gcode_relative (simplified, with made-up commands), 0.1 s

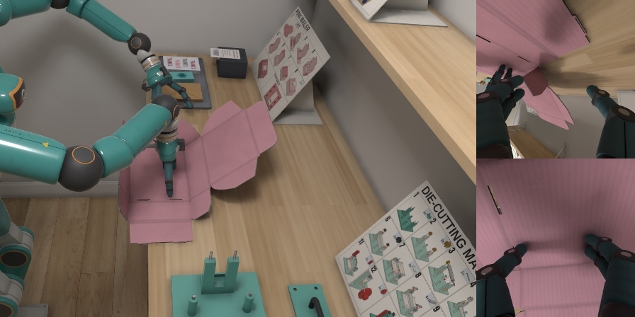R 544 -24 840, 9 1 -100, 3 100 2, 91, tips 0 -54 145, 12 54 147, -12 54 146. L 575 241 897, 50 -60 -62, 70 70 -12, 99, tips 0 58 146, 12 -57 147, -12 -58 147. Base. Camera 470 -1025 1723, 20 76 -62, 98 -15 13

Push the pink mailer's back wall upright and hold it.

T1 G91 G1 X0.0 Y0.0 Z0.0 A0.0 B0.0 C0.0 S75.8
T1 M100 (thumb) 0.0 -1.1 0.3
T2 G91 G1 X2.3 Y-3.6 Z-1.5 A-0.6 B-1.2 C-2.8 S99.4
